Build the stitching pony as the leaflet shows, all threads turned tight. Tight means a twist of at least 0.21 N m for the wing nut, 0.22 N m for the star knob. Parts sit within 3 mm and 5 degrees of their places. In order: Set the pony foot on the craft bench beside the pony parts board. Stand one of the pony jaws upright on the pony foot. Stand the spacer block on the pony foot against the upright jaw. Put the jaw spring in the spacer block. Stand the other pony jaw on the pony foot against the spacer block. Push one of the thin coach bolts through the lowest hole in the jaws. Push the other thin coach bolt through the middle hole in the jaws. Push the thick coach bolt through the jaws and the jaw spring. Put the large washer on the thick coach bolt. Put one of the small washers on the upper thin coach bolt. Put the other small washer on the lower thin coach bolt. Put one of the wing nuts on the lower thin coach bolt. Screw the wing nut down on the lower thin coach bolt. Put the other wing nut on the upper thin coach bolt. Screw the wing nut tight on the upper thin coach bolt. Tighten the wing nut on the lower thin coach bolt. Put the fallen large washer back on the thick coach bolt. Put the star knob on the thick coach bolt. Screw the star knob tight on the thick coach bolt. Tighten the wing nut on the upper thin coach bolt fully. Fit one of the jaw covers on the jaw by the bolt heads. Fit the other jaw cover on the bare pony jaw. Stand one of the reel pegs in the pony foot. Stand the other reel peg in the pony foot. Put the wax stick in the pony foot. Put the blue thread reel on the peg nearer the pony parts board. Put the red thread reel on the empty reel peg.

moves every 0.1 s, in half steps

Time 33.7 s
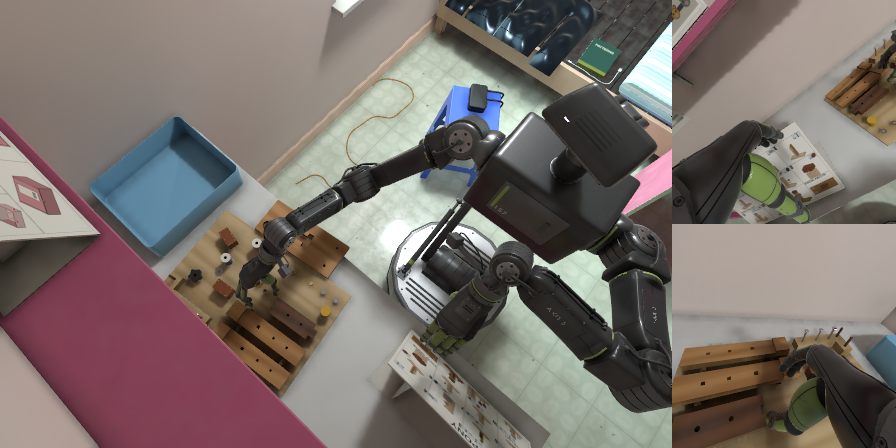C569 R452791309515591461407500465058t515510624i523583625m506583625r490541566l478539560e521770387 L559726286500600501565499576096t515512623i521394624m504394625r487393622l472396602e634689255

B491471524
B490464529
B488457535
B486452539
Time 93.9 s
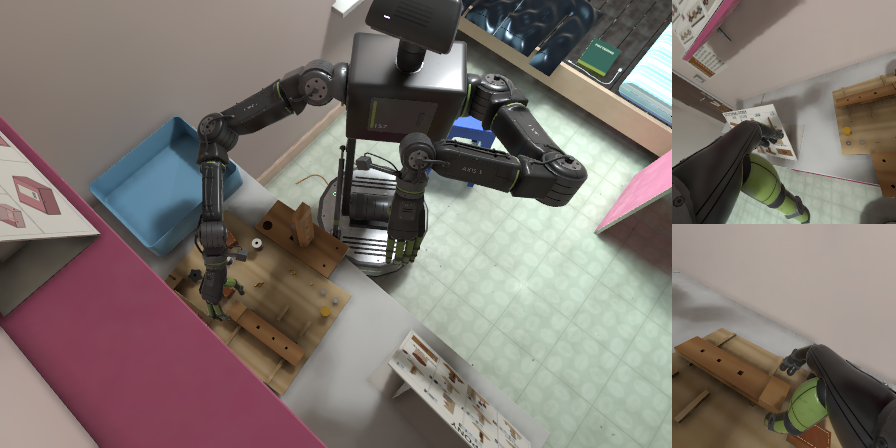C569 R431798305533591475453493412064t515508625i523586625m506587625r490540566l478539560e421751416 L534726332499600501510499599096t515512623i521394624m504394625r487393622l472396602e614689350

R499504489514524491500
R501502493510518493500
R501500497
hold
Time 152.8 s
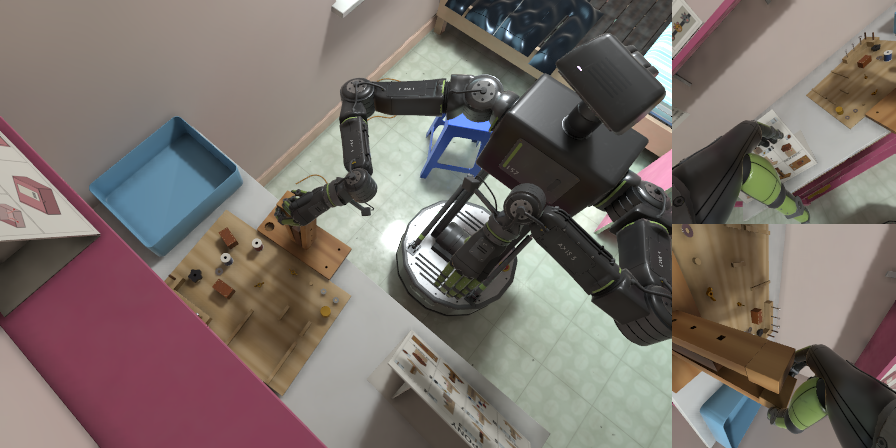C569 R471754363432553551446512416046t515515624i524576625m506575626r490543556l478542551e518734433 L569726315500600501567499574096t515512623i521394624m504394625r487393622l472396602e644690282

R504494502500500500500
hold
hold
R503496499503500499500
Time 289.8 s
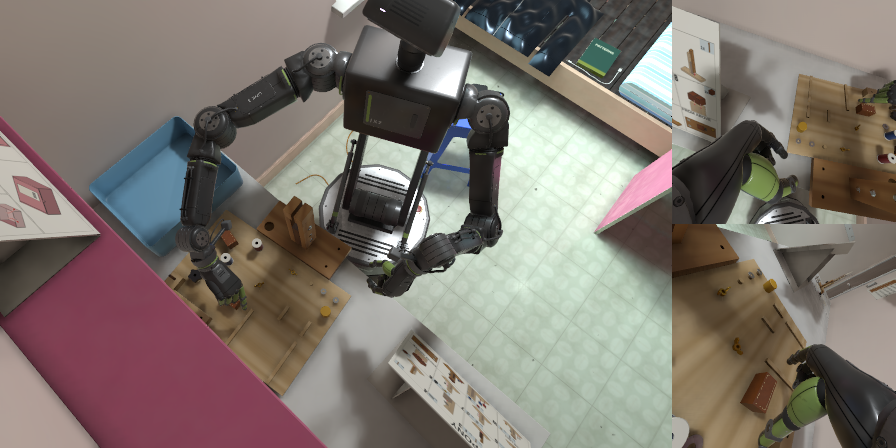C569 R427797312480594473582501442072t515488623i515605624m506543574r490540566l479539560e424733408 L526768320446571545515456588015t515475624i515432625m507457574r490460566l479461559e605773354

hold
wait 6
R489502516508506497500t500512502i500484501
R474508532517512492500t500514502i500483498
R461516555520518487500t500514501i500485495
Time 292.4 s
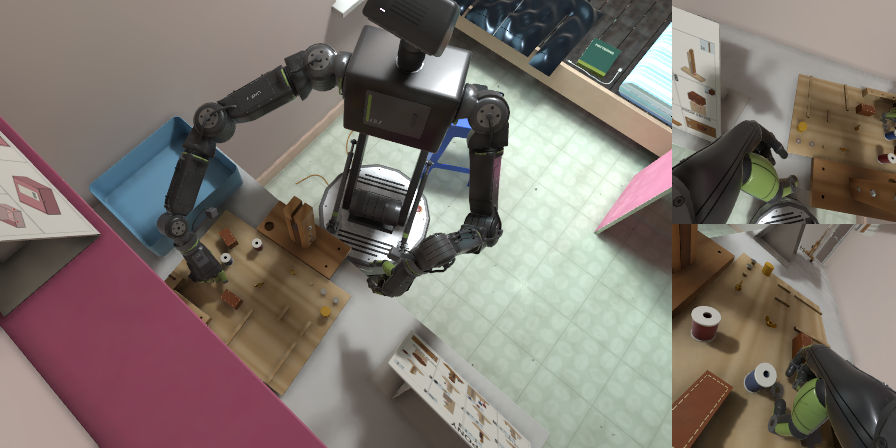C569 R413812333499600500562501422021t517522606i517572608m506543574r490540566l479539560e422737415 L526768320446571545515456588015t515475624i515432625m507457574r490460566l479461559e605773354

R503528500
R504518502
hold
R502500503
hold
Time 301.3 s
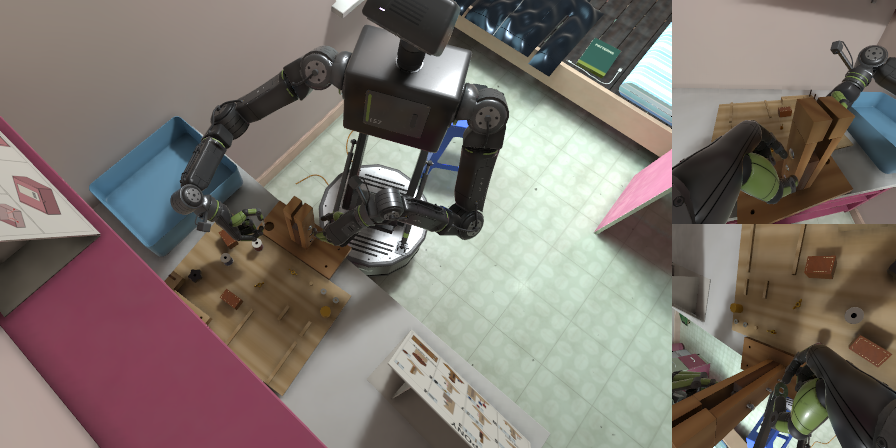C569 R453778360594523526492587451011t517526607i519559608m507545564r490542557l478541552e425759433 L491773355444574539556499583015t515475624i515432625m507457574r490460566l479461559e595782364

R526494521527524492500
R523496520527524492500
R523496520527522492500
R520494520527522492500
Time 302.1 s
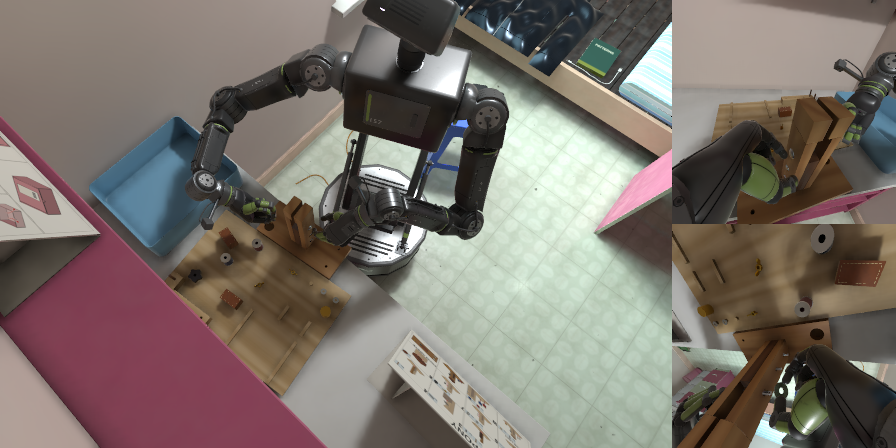C569 R462777366600506497494600494011t517526607i519559608m507545564r490542557l478541552e423758445 L491773355444574539556499583015t515475624i515432625m507457574r490460566l479461559e595782364

R515498516528520491500
R512496513528520491500
R513496510528520491500
R513498510528520491500
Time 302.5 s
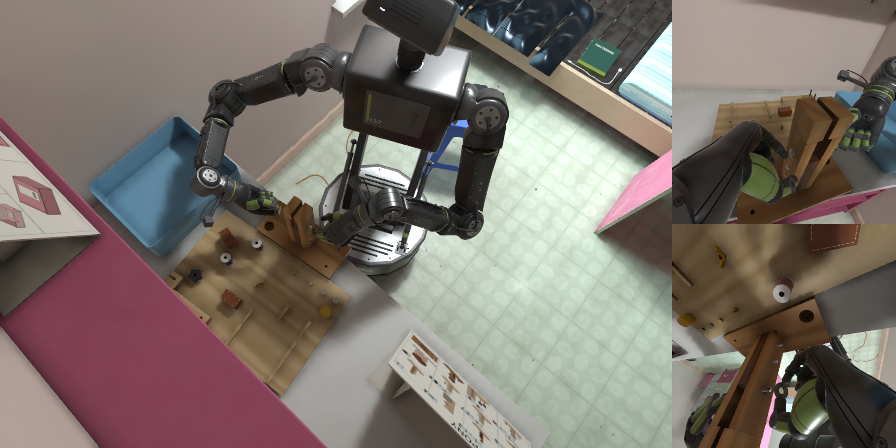C569 R464776369598501482502599516011t517526607i519559608m507545564r490542557l478541552e423757449 L491773355444574539556499583015t515475624i515432625m507457574r490460566l479461559e595782364

R511498512529518488500
R509498508529518488500
R509500506529518488500
R511498504529518488500
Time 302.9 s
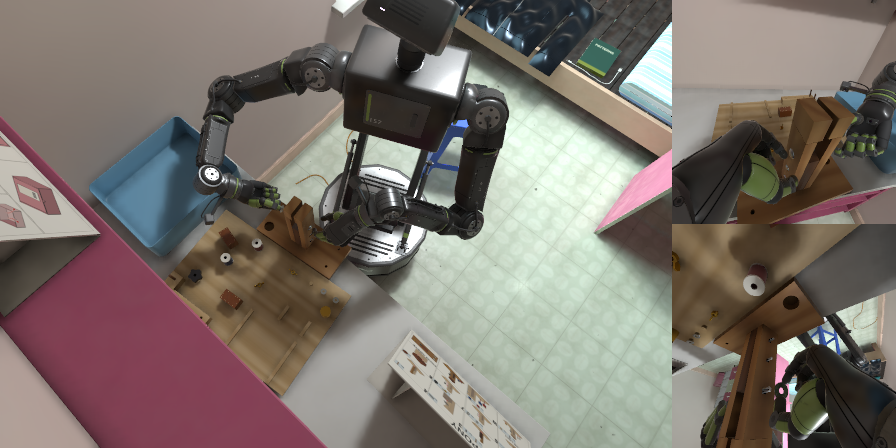C569 R466776370595498468514592536011t517526607i519559608m507545564r490542557l478541552e422755452 L491773355444574539556499583015t515475624i515432625m507457574r490460566l479461559e595782364

R511498502529518488500
R509500498528518487500
R509500496529518485500
R509498496529518485500
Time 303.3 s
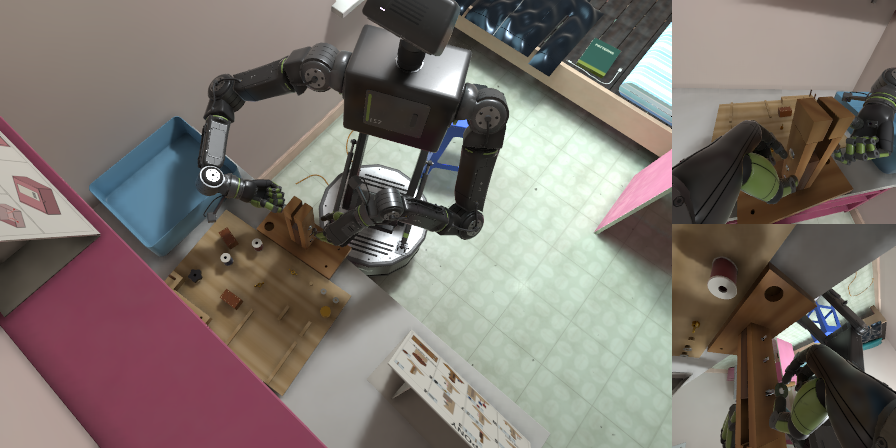C569 R467777369589497455529580552011t517526607i519559608m507545564r490542557l478541552e422755453 L491773355444574539556499583015t515475624i515432625m507457574r490460566l479461559e595782364

R508498494523516487500
R506500495517512489500
R506498498511508494500
hold
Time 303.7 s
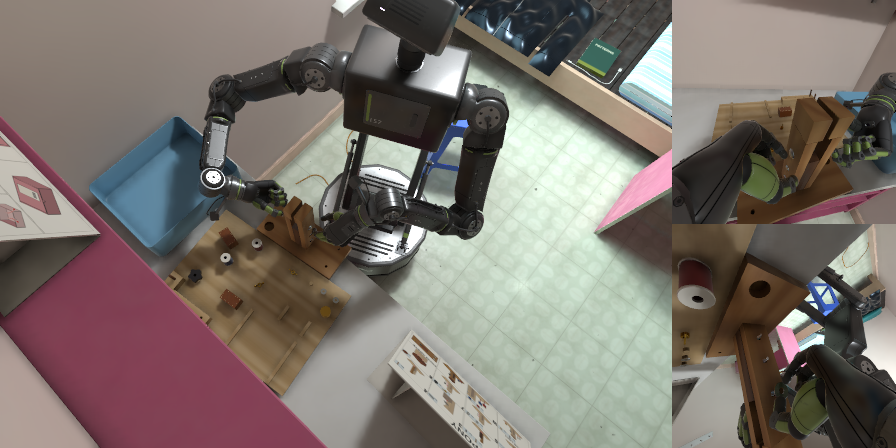C569 R468777367584498446540570559011t517526607i519559608m507545564r490542557l478541552e423756453 L491773355444574539556499583015t515475624i515432625m507457574r490460566l479461559e595782364

hold
R501498502
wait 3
L504498502
hold
hold
R506500501498504501500i500495498 L501500502501500502500
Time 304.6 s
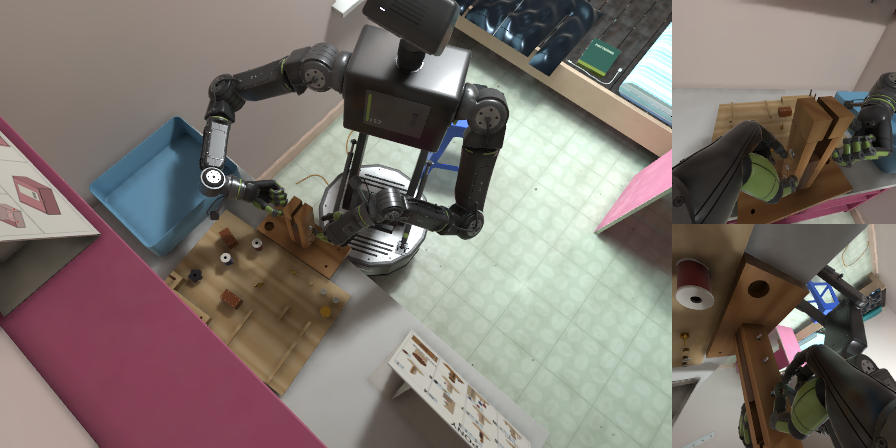C569 R468777367584498446540570559011t517526607i519559608m507545564r490542557l478541552e422756453 L491773356444574539556499583015t515475624i515432625m507457574r490460566l479461559e596782364

R508500501500508503500 L500502500502500503500
R510500500 L500502500502500503500
R510498497500502500500 L501502502502500503500
R508498497 L500502503504500505500
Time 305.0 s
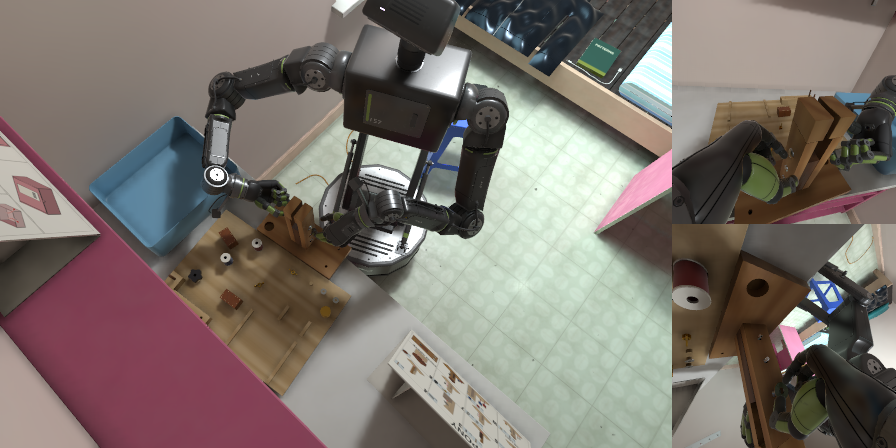C569 R469777366582499443541570558011t517526607i518559609m507545564r490542557l478541552e422755454 L491774356443572540556498583015t515475624i515432625m507457574r490460566l479461559e596783365

L498502501
hold
hold
hold
R503496500502502503500
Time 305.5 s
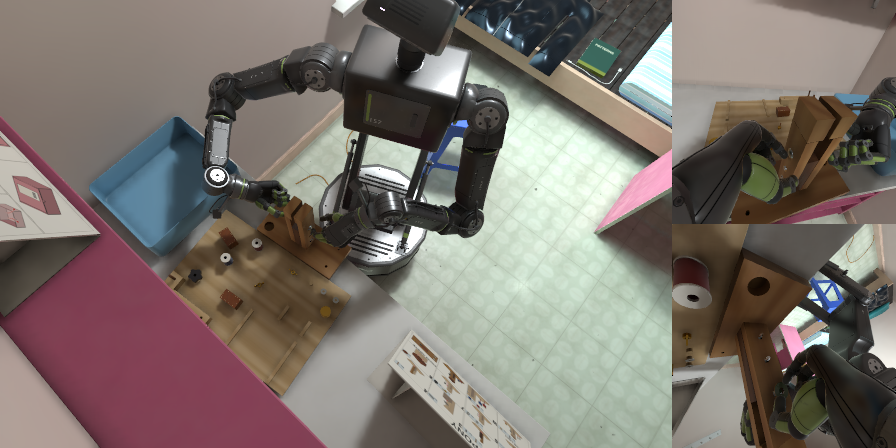C569 R470777366582498443542570558011t517526607i518559609m507545564r490542557l478541552e423756454 L490775356442570541556498583015t515475624i515432625m507457574r490460566l479461559e596783365

R503496500504504505500
R506496501
R509498498501500502500
R508498497
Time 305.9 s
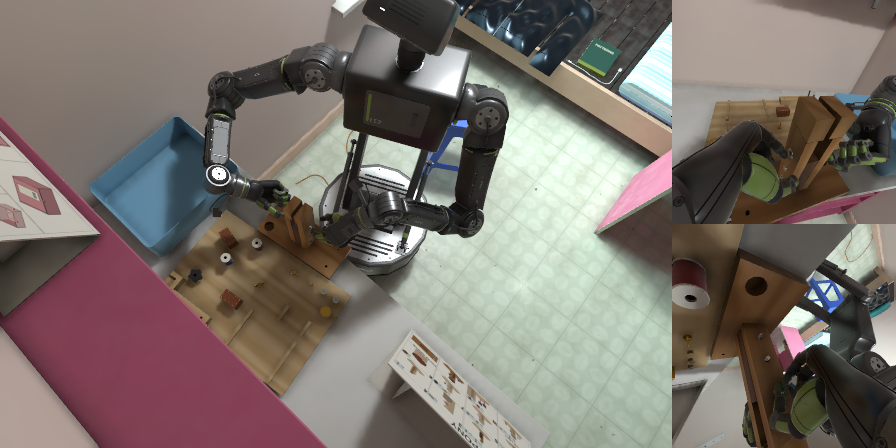C569 R470777366581501442541570559011t517526607i518559609m507545564r490542557l478541552e422755454 L490774356442570541556498583015t515475624i515432625m507457574r490460566l479461559e596783365

R508498497
R509498496
R510498497
R510498497
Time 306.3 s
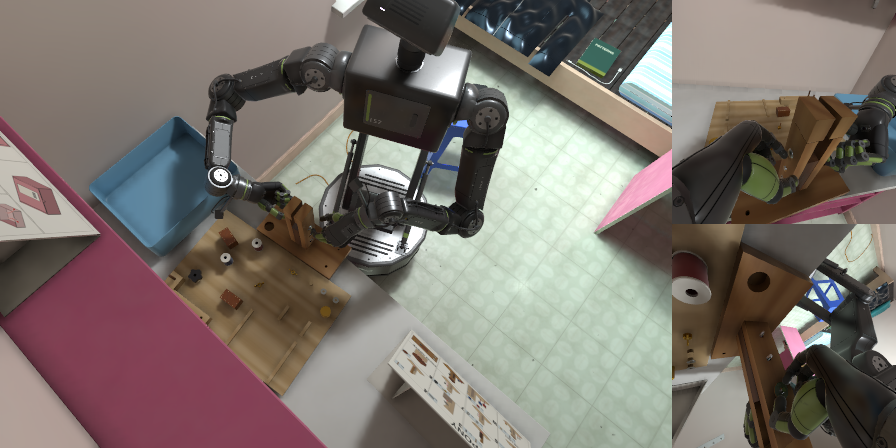C569 R472777365581501442541570559011t517526607i518559609m507545564r490542557l478541552e422756453 L490774356442570541556498583015t515475624i515432625m507457574r490460566l479461559e596783365

R509498496
hold
hold
hold
Rt500501499i501497498
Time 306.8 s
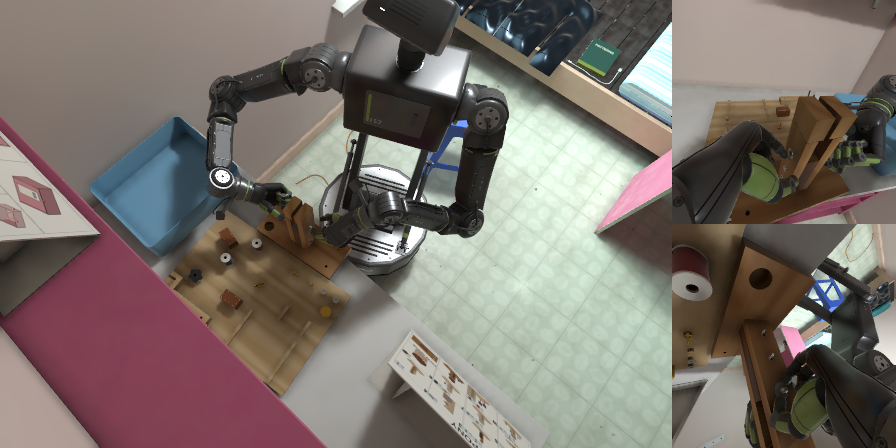C569 R473777364581501442541570559011t517526607i518559609m507545564r490542557l478541552e423756452 L490774356442570541556498583015t515475624i515432625m507457574r490460566l479461559e596783365

R504496502t499500500i500499500
Rt500498500i500502500
Rt499495501i499505500
Rt499491500i498515499m500499503r500500502l500500502
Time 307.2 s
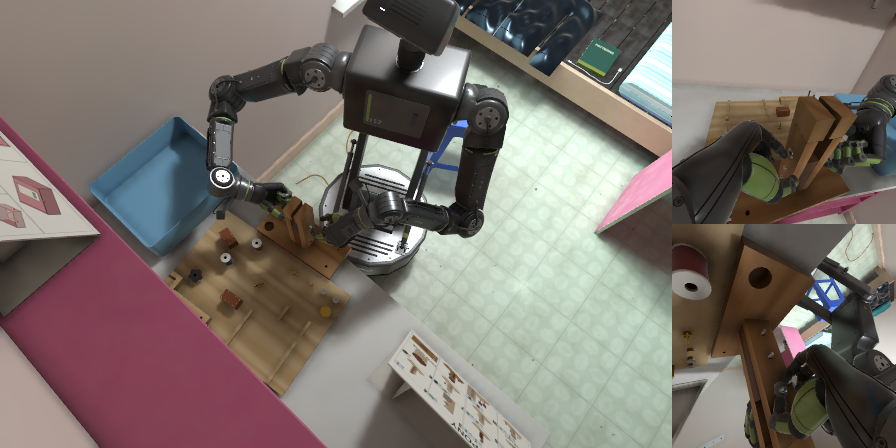C569 R473777364581501442541570559014t517524608i518560609m507545564r490542557l478541552e423756452 L490774356442570541556498583015t515475624i515432625m507457574r490460566l479461559e596783365

Rt499496499i498513499m500499506r500500503l500499504
Ri499508499m500499507r500500504
Rt500503499m500500506r499500504l500500503
Rm500500504r500497504l500500502 L510498497501500502500
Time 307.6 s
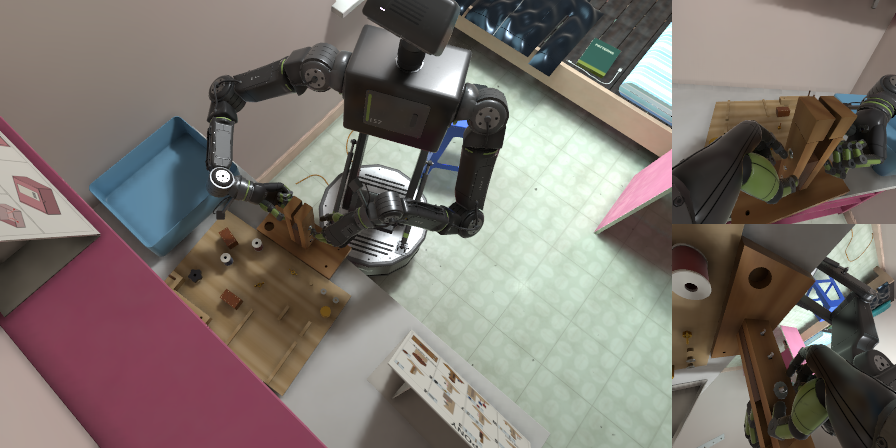C569 R473777364581501442541570559023t516520607i517573608m507543571r490542562l478540556e423756452 L490774356442570541556498583015t515475624i515432625m507457574r490460566l479461559e596783365

Rm500500503r500498504 L524498492
R493496508l500500502 L546498488502502503500
R476494518r500500502 L567498489506504505500
R465490527l501500501 L586498490508504507500
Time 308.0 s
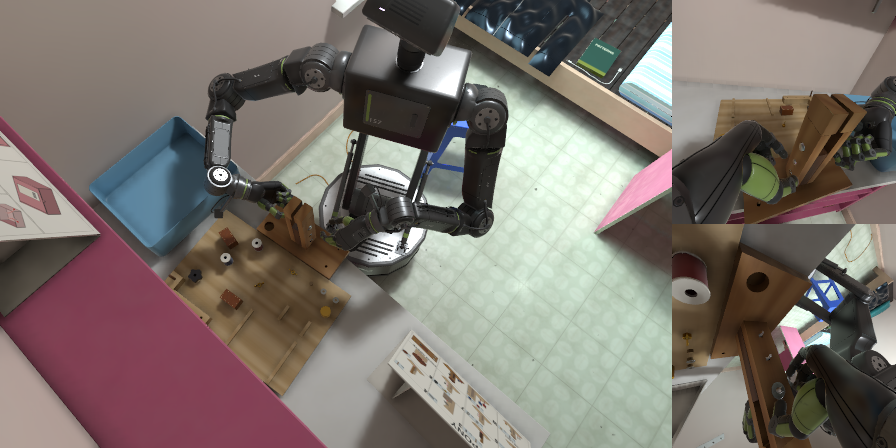C569 R470777366581501442541570559022t516522606i517573607m507543574r490540566l478540559e422754454 L499774353441568543557498582015t515475624i515432625m507457574r490460566l479461559e606783366

R465486527 L592500493506502505500
R475484519 L595500493502502503500
Rl500499501 L597498492
L594498491499500498500
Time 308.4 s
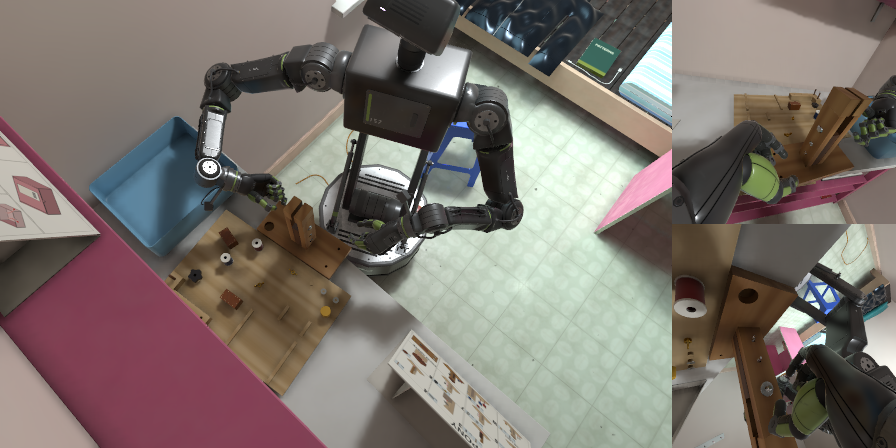C569 R464774370581501442541570559022t516522606i517573607m507543574r490540566l479540559e420750458 L519774351439565545558497581015t515475624i515432625m507457574r490460566l479461559e627780371

L592498493498498497500
L582498495495498496500
L566496498494496495500
L542498499494498495500
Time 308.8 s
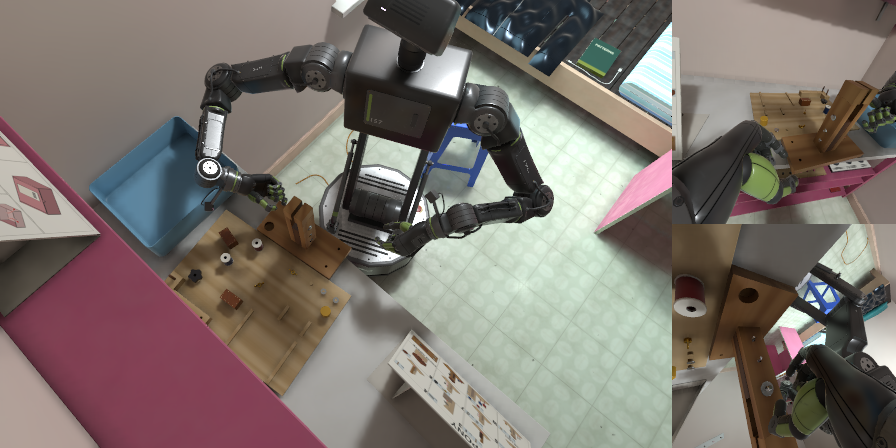C569 R465774370581501442541570559022t516522606i517573607m507543574r490540566l478539560e420750458 L537774349440569541556499583015t515475624i515432625m507457574r490460566l479461559e645772377

R501498502 L517498499498500497500
hold
hold
L501500502
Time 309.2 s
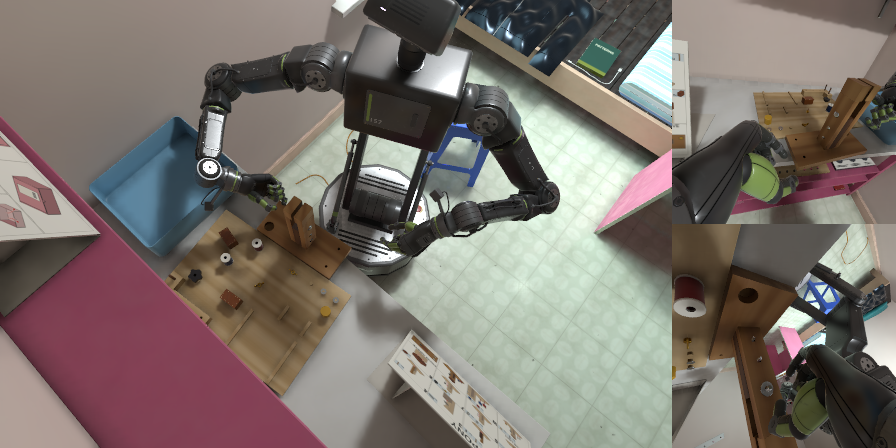C569 R465774370581501442541570559022t516522606i517573607m507543574r490540566l478539560e420750458 L539774349441570540556499583015t515475624i515432625m507457574r490460566l479461559e647771377

hold
hold
B500501499
B499506490
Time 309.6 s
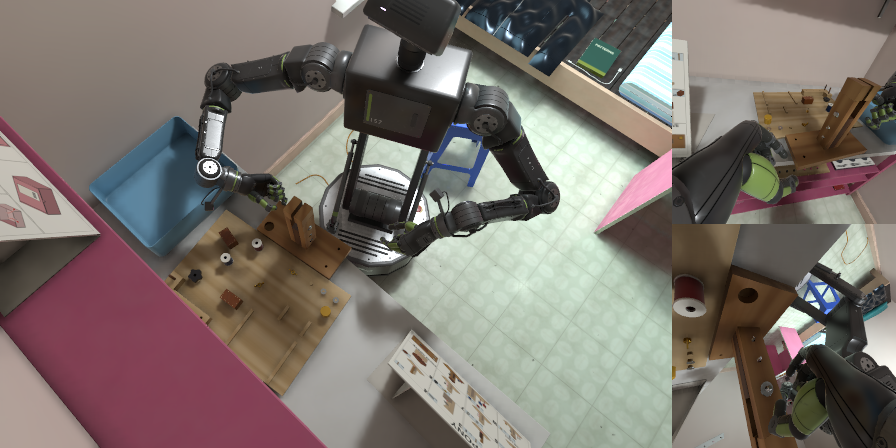C569 R465774370581501442541570559022t516522606i517573607m507543574r490540566l478539560e421750458 L539774349441570541556499583015t515475624i515432625m507457574r490460566l479461559e647771377

B498516476
B497527460
B497535447
B497542437
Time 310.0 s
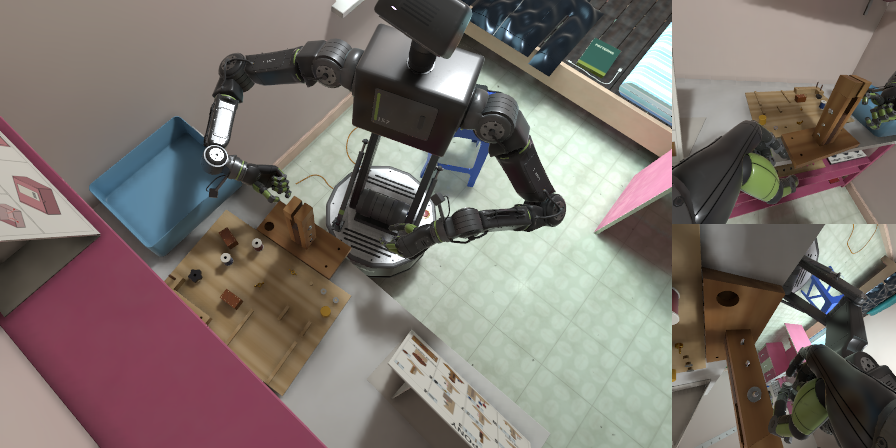C569 R468774377574501433547570554022t516522606i517573607m507543574r490540566l478539560e433750469 L539774349446570547565499576015t515475624i515432625m507457574r490460566l479461559e650770365

B496546432
B496546431
B497543434
L497498500 B497539440
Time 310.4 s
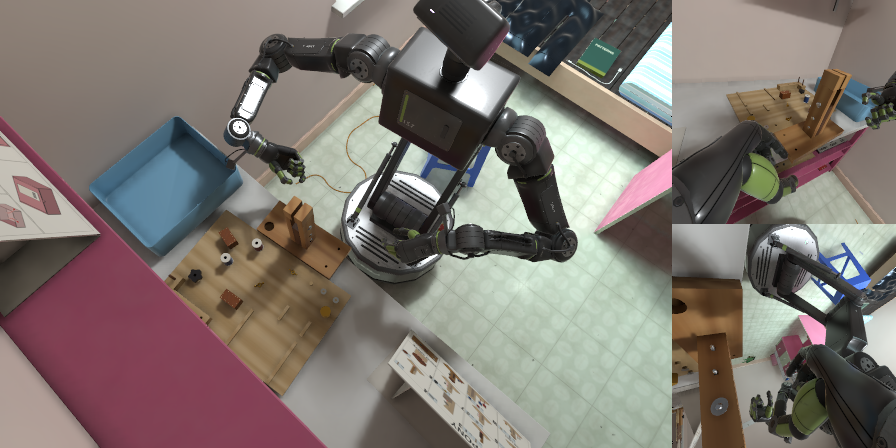C569 R476774390559501419557570543022t516522606i517573607m507543574r490540566l478539560e461750487 L540774347457570557579499561015t515475624i515432625m507457574r490460566l479461559e651771340

B497532451
B498523465
B499513481
hold
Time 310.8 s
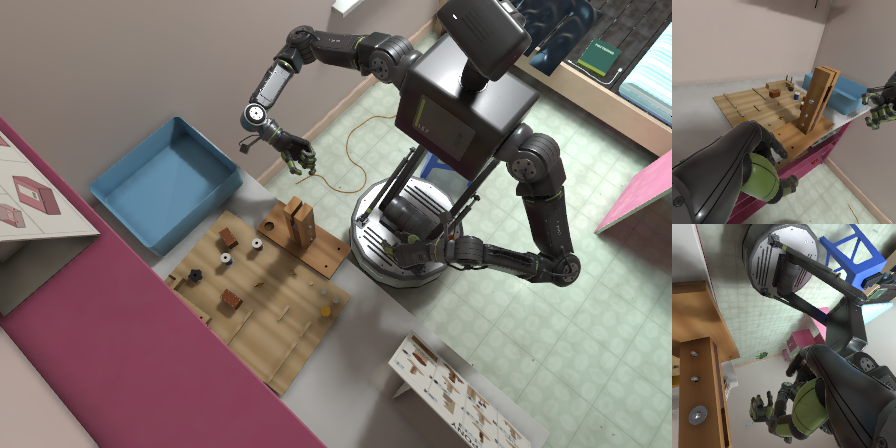C569 R482774395550502413561570536022t516522606i517573607m507543574r490540566l478539560e477750494 L541774345463570561585499552015t515475624i515432625m507457574r490460566l479461559e650771326

hold
hold
hold
hold
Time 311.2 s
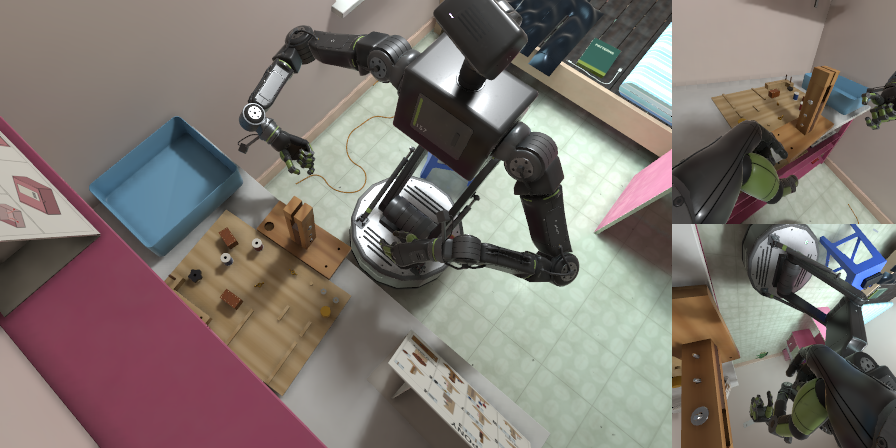C569 R481774396550501413561570536022t516522606i517573607m507543574r490540566l478539560e477750494 L540774346463570561585499552015t515475624i515432625m507457574r490460566l479461559e650771327

hold
hold
hold
hold
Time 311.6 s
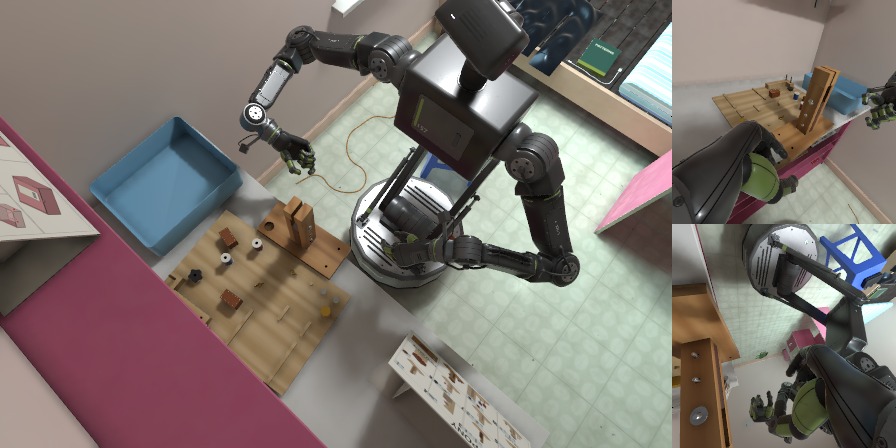C569 R481774395550501413561570536022t516522606i517573607m507543574r490540566l478539560e477750494 L540774346463570561585499552015t515475624i515432625m507457574r490460566l479461559e650771327

R513502509500494509500t500501500i500499500
R527506521499488518500t501504499i501496499m500500498r500500498l501500498
R537508529499484527500t500501500i500499500m499500500r500500499l501500500
R541508529499482531500t500503499i500497499m500500499r500500498l500500499
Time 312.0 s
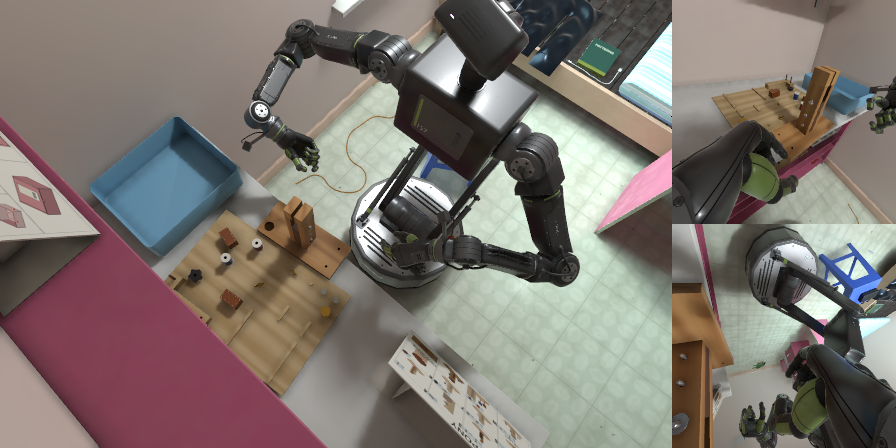C569 R486776399556507417550577540018t517524606i517570607m506543573r490540565l479539559e478745497 L540774346463570561585499552015t515475624i515432625m507457574r490460566l479461559e650771327

R540508526499480531500t500499500i500499500m500500501r500500501l500500501
R539508521499480531500t500502500i500497500m500500499r500501499l500500499
R535508514497480530500t500499500i500500501m500500501r500500501l500500501
R536508508497478530500t500503500i500497500m500500499r500500499l500500499
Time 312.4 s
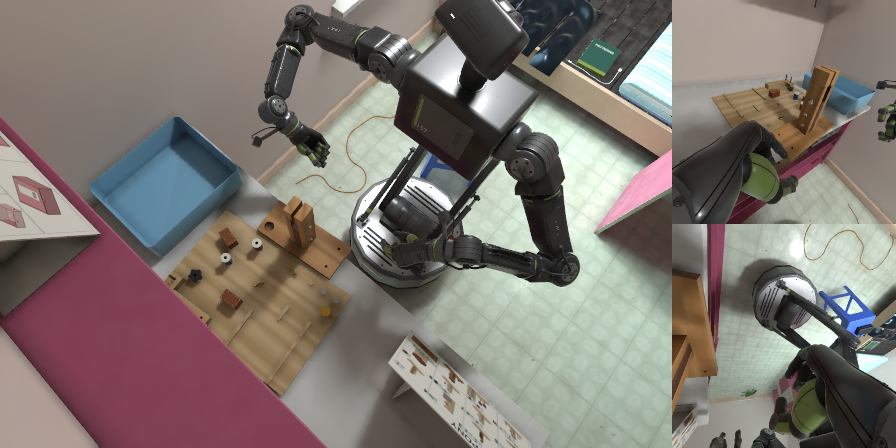C569 R494779404564520426524586545016t517525606i517568607m506543573r490540565l479539559e477737501 L540774346463570561585499552015t515475624i515432625m507457574r490460566l479461559e650771327

R535508503497478530500t501500500i500501500m500500501r500500501l500500501
R531506496497478530500i500501500
R530506491497478530500
R529506484496478529500
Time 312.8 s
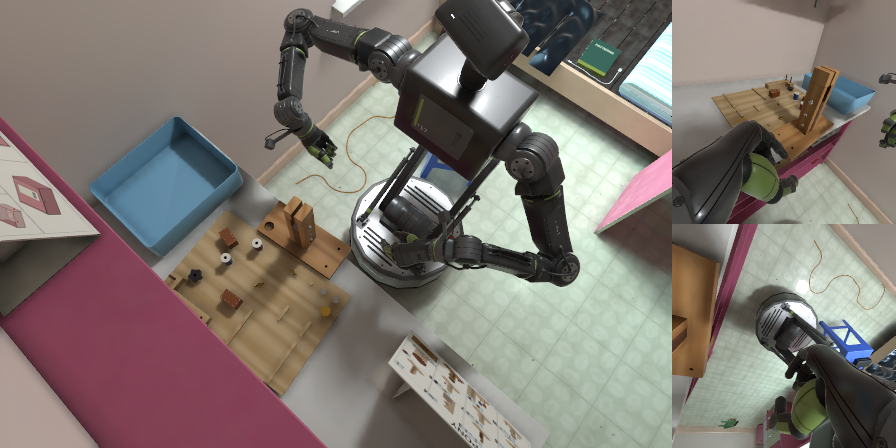C569 R502781404570534437496589545017t517525606i517569607m506543574r490540566l478539560e477740498 L540774346463570561585499552015t515475624i515432625m507457574r490460566l479461559e650771327

R530506478496478529500
R528506474496478529500
R526506469496478529500
R524506463497478528500
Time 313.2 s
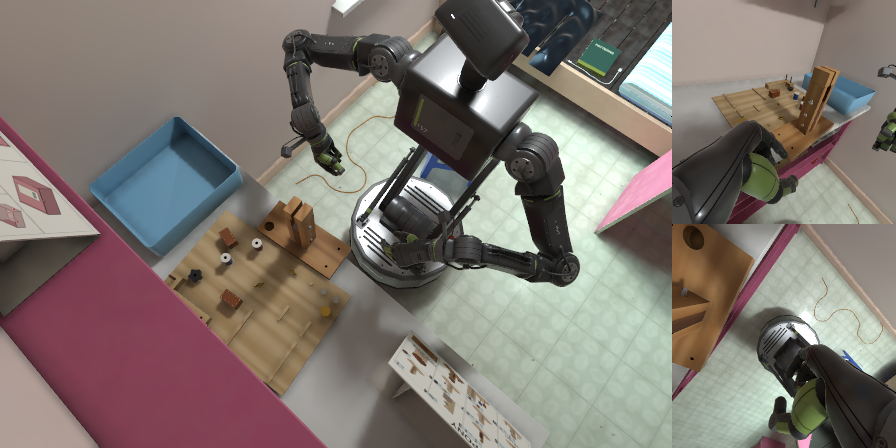C569 R507783399571548448470587539017t517525606i517569607m506543574r490540566l478539560e475751488 L540774346463570561585499552015t515475624i515432625m507457574r490460566l479461559e650771327

R524506456498476529500
R523508453498476529500
R520508450497476528500
R519510444497476528500
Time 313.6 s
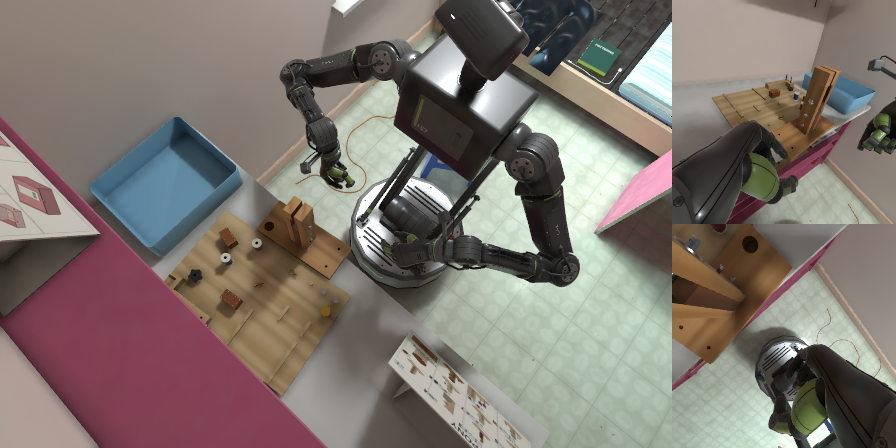C569 R512786389568561460446579529017t517525606i517569607m506543574r490540566l478539560e473761469 L540774346463570561585499552015t515475624i515432625m507457574r490460566l479461559e650771326

R519510440497476528500e492510405
R518510437497474528500e484486407
R514510432497474528500e487478409
R510512431497476526500e495476409
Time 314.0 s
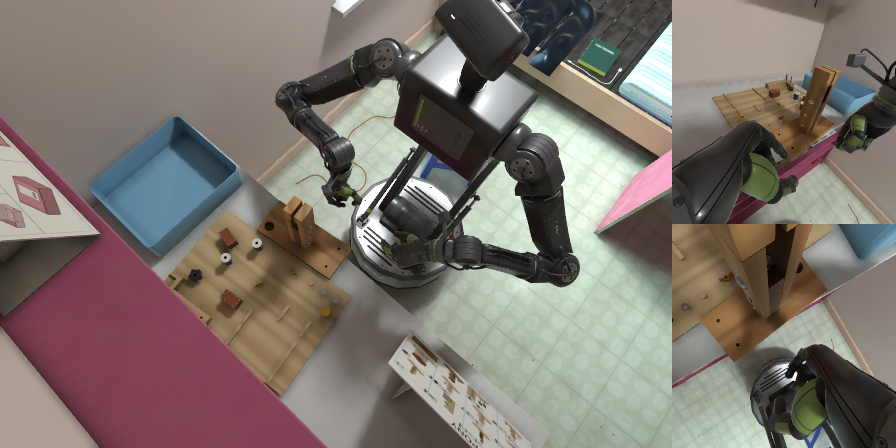C569 R515789376561574471426566515017t517525606i517569607m506543574r490540566l478539560e470761449 L540774346463570561585499552015t515475624i515432625m507457574r490460566l479461559e650771326

R509512428499476527500e496472410
R506514426499474527500e507478411
R502514424499474527500
R499514422499476527500
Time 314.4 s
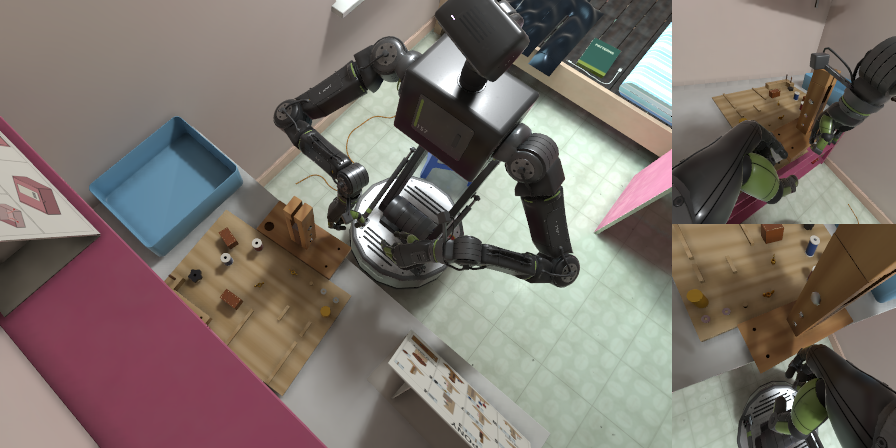C569 R515794360550585482413550499017t517525606i517569607m506543574r490540566l478539560e472756430 L540774345463570561585499552015t515475624i515432625m507457574r490460566l479461559e650771326

R495514420501476528500
R491516420501476528500
R485518422501476528500
R477518424501476528500
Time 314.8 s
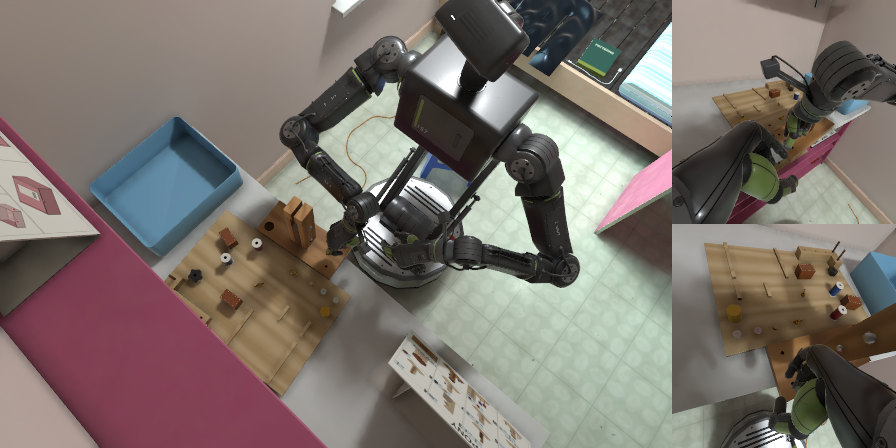C569 R512798342533594491407531482017t517525606i517569607m506543574r490540566l478539560e477752414 L540774345463570561585499552015t515475624i515432625m507457574r490460566l479461559e650771326

R469518427501476528500e526476448
R461520429503478529500e526474452
R451520431503478529500e525476457
R445518437504480527500e528490465
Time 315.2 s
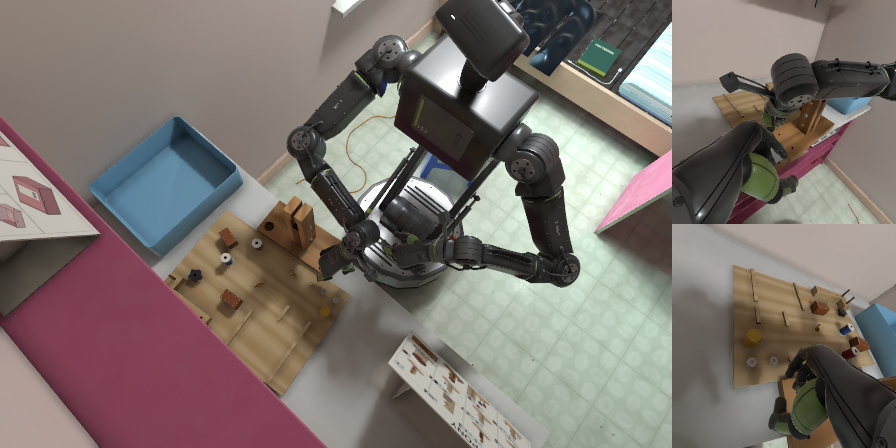C569 R503803326514599498407512466017t517525606i517569607m506543574r490540566l478539560e483747403 L540774345463570561585499552015t515475624i515432625m507457574r490460566l479461559e650770327

R449514452504484522500e524502477
R459512467502488517500e516498483
R476508485499492511500
R492500498498498504500
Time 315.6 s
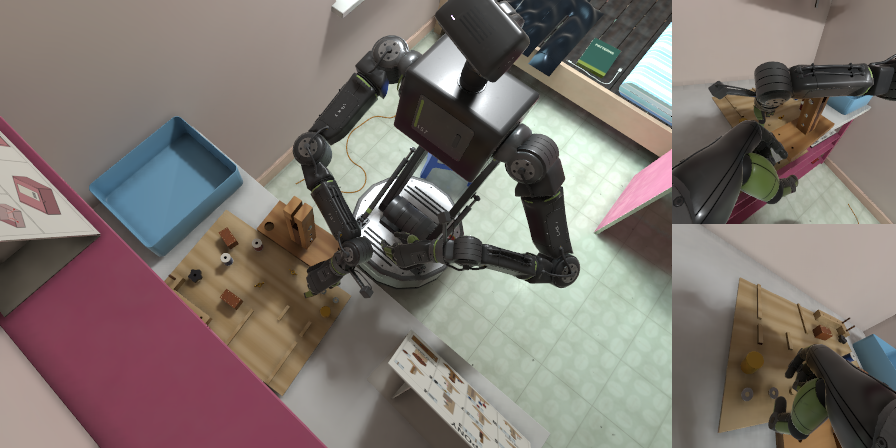C569 R494806318500600502410501457017t517525606i517569607m506543574r490540566l478539560e487746399 L540774345463570561585499552015t515475624i515432625m507457574r490460566l479461559e650771327

hold
hold
R501500503
hold
R501506503
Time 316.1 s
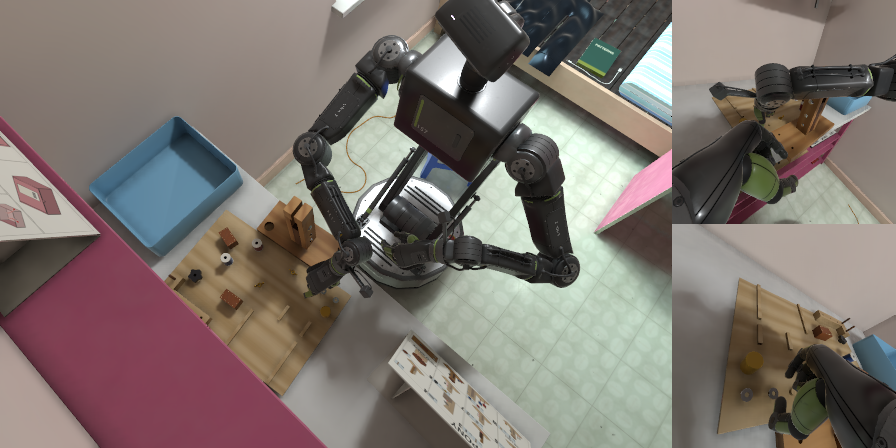C569 R494806318500600501410501457017t517525606i517569607m506543574r490540566l478539560e487746399 L540774345463570561585499552015t515475624i515432625m507457574r490460566l479461559e650771327

R502518505
R501524507
R500522504
R498518504
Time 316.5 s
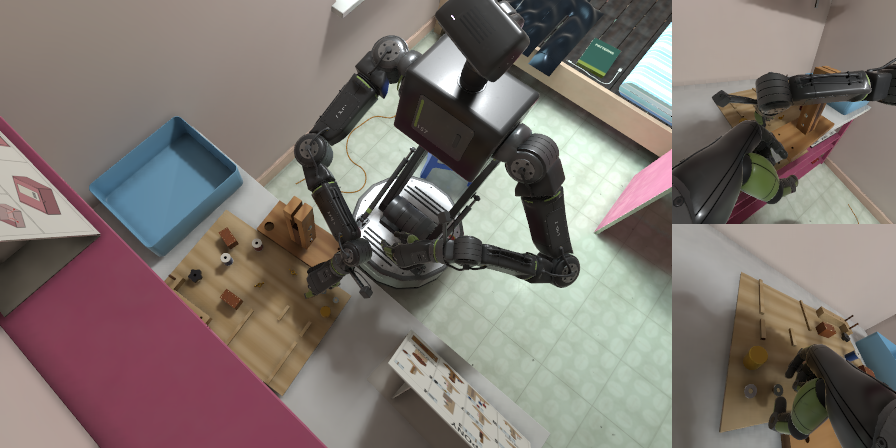C569 R494810318500600501410501457017t517525606i517569607m506543574r490540566l478539560e488749399 L540774345463570561585499552015t515475624i515432625m507457574r490460566l479461559e650771327

R501518503
R501512503
hold
hold
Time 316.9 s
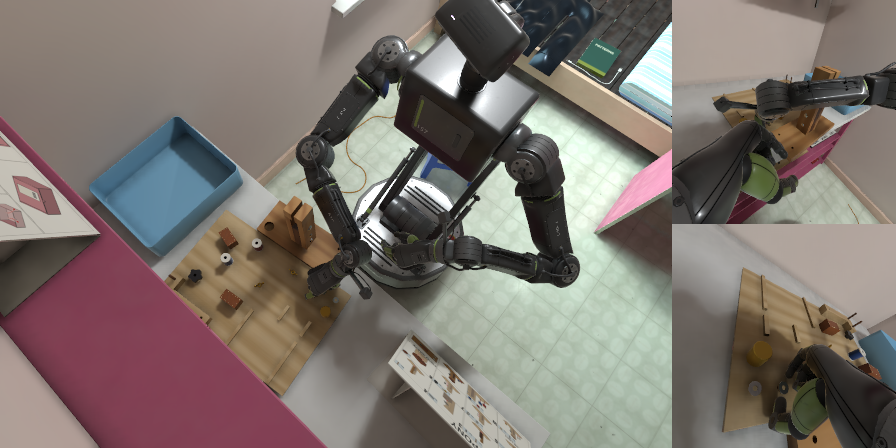C569 R494813318500600501410501457017t517525606i517569607m506543574r490540566l478539560e488750399 L540774345463570561585499552015t515475624i515432625m507457574r490460566l479461559e650771327

hold
hold
R498498504
R495498504
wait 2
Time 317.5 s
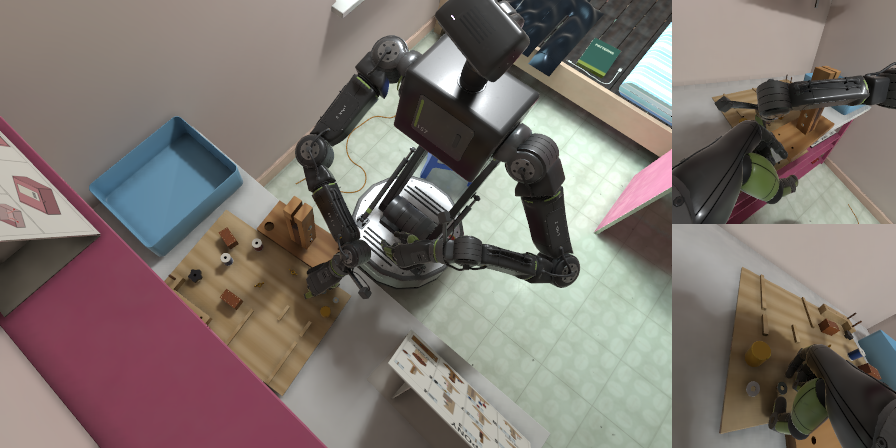C569 R493813319500600501410501457017t517525606i517569607m506543574r490540566l478539560e488750400 L540774345463570561585499552015t515475624i515432625m507457574r490460566l479461559e650771327

R501498503
hold
Rt500505500i500495500
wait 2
Ri501495500
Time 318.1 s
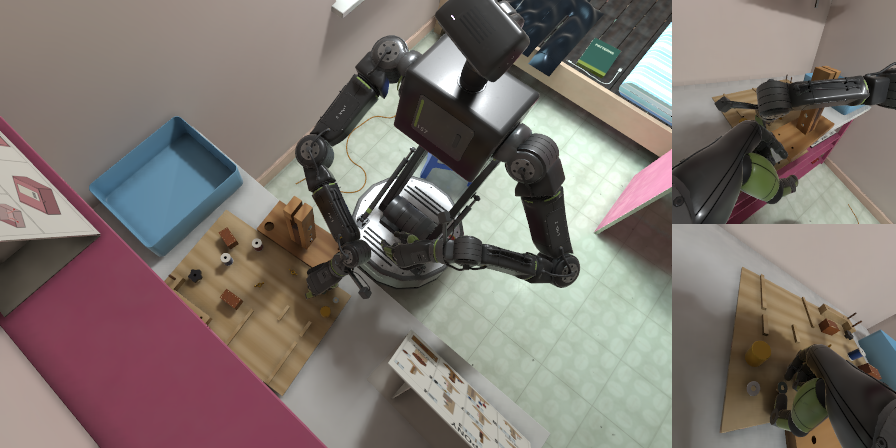C569 R493814319500600501410501457010t518529606i518565608m506543574r490540566l478539560e488750400 L540774345463570561585499552015t515475624i515432625m507457574r490460566l479461559e650771327

Rt500501500i501495500
Rt500502500
Rt500503500i500495500
Rt500503500i500495500
